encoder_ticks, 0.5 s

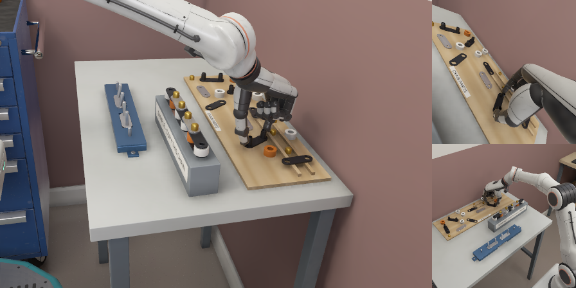R joints 17 29 82 27 53 -83, 764 -81 890, 7 4 -100, 88 47 8, 36, tips 22 26 177, 22 105 178, 9 61 94, -14 58 84, -30 58 76. Torso joints 364. Base. Camera 373 -928 1392, 28 81 -51, 96 -28 8
2238,2374,2976,2360,2652,1109,36,22,26,177,22,105,178,9,61,94,-14,58,84,-30,58,76,364,0,0,2048

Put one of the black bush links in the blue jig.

2240,2316,2987,2327,2753,1044,15,22,39,175,22,93,176,9,64,89,-14,61,79,-30,59,73,364,0,0,2048
